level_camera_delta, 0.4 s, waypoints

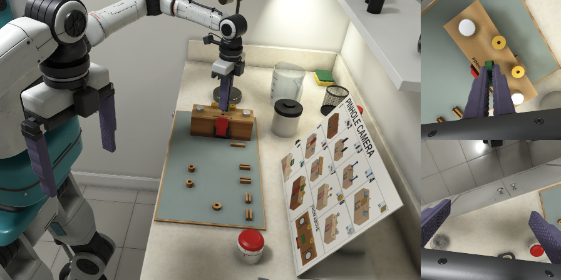R -187 457 510, 0 100 0, 50 0 86, 128. L 95 664 1064, 0 100 0, 49 0 87, 7. Base. Camera 789, 5 60 80, 100 -8 0

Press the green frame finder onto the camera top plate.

R500500500 L500513500500489499494 B499500500
